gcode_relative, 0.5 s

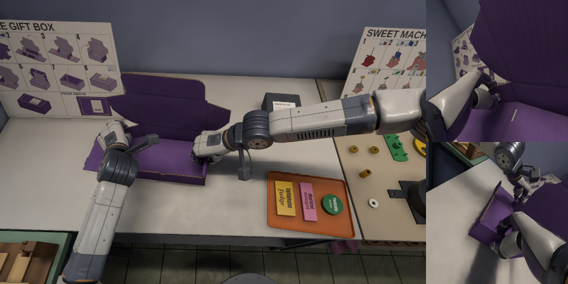R 574 43 42, 6 8 -99, 42 90 10, 5, tips 15 32 123, 22 52 121, 6 52 121, -10 45 57, -22 41 51. L 735 248 43, 45 -14 -88, -86 -33 -38, 0, tips 15 -51 121, 23 -61 124, 6 -66 124, -10 -43 56, -22 -42 51. Camera 314 118 631, 47 -18 -87, -31 -95 3

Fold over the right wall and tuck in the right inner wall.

T1 G91 G1 X0.7 Y0.1 Z-11.7 A-13.7 B6.4 C-0.9 S0.0
T2 G91 G1 X0.2 Y-0.8 Z0.0
